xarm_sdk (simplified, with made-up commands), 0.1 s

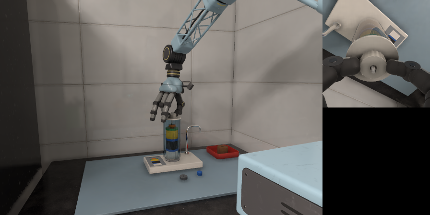R 841 32 246, -5 8 -100, -50 86 9, 33, tips 0 -34 158, 30 95 176, 0 23 160, -30 94 176. Camera -33 414 415, 93 -35 -13, -36 -93 -1
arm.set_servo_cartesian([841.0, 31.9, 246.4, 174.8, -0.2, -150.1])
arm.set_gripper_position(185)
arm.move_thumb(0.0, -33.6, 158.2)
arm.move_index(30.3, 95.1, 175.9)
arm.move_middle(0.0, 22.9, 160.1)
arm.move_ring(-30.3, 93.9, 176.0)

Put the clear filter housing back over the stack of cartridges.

arm.set_servo_cartesian([840.3, 32.0, 236.2, 175.6, 0.0, -150.1])
arm.set_gripper_position(103)
arm.move_thumb(0.0, -25.9, 154.5)
arm.move_index(30.3, 94.8, 176.1)
arm.move_middle(0.0, 10.3, 154.3)
arm.move_ring(-30.3, 94.0, 176.0)
